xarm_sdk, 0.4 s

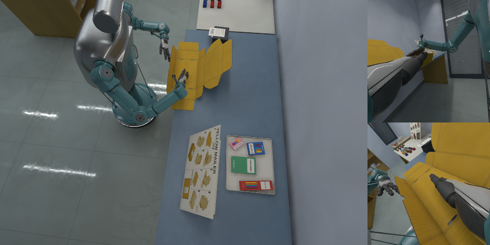R 452 -39 824, -72 51 -48, 68 64 -35, 28, tips 56 104 74, 27 143 97, 8 150 105. L 320 140 780, -24 -68 -69, -59 67 -45, 29, tips 55 -104 75, 27 -143 97, 1 -151 104. Base. Camera 646 -769 1920, -7 35 -93, 99 13 -3
right.set_servo_cartesian([452.1, -39.0, 824.4, -143.8, -53.9, 102.6])
right.set_gripper_position(249)
right.move_thumb(56.0, 103.7, 74.2)
right.move_index(26.8, 143.3, 96.6)
right.move_middle(8.2, 150.3, 105.2)
left.set_servo_cartesian([320.3, 140.2, 780.3, -146.8, -34.2, -158.9])
left.set_gripper_position(253)
left.move_thumb(55.2, -103.6, 74.5)
left.move_index(26.8, -143.1, 97.3)
left.move_middle(1.1, -151.1, 104.3)
base.move(0.0, 0.0, 0.0)

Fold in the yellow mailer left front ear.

right.set_servo_cartesian([445.9, -41.3, 814.1, -135.7, -51.6, 96.7])
right.set_gripper_position(121)
right.move_index(26.7, 143.5, 96.5)
right.move_middle(-20.7, 133.9, 114.6)
left.set_servo_cartesian([295.8, 195.7, 794.7, -154.9, -47.6, -151.2])
left.set_gripper_position(261)
left.move_thumb(55.3, -103.5, 74.6)
left.move_index(26.9, -142.8, 97.5)
left.move_middle(4.5, -153.6, 101.8)
